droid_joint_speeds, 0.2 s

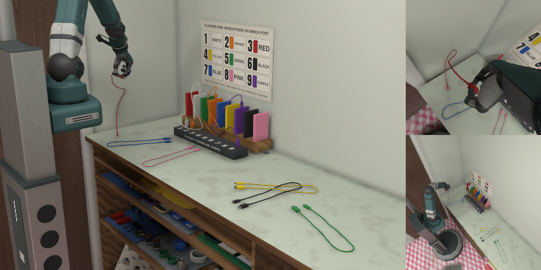R joints -40 20 116 18 28, 432 347 283, -27 14 -95, 93 29 -22, 4, tips 18 33 106, 18 60 108, 6 45 63. Torso joints 741. Base. Camera -550 -1573 732, 56 76 -32, 80 -60 -1

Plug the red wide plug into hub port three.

[0.03, -0.44, -0.13, 0.40, -0.42, 1.00, 0.000, 0.000, 0.000, 0.000, 0.000, 0.000, 0.000, 0.000, 0.000, 0.000, 0.000, 0.000, 0.00]
